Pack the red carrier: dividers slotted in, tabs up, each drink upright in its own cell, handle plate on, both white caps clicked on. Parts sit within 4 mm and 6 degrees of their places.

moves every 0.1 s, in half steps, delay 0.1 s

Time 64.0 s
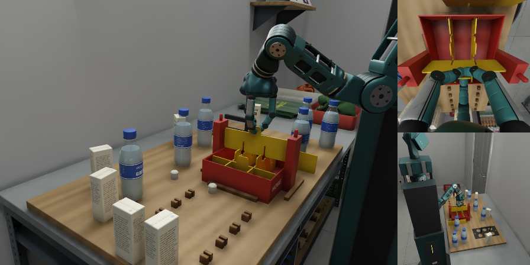C519 R542567452504600496541495409000t500495651i505503651m491505651e607536437

R500516500
R500508500
R497504501
R497504503
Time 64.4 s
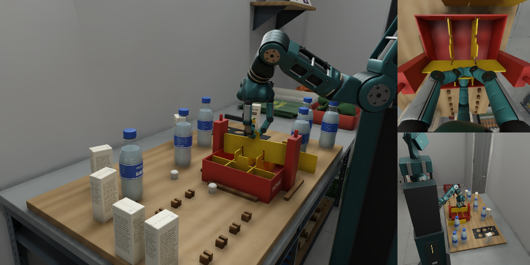C519 R542571452505600496541494409000t500495651i505503651m491505651e607536437

R500510500501502503500
R503514497502500505500
R506516496504500506500
R508516497506500507500
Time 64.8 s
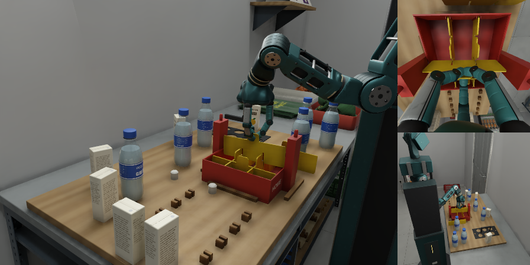C519 R542573452503600497541496409000t500495651i505503651m491505651e610537437

R505510498
hold
hold
R498512499
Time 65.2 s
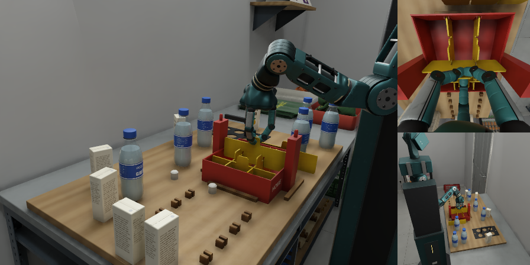C519 R542575452501600499541499409000t500495651i505503651m491505651e612538436

R501522498
R501530498
R500532500
R500530500
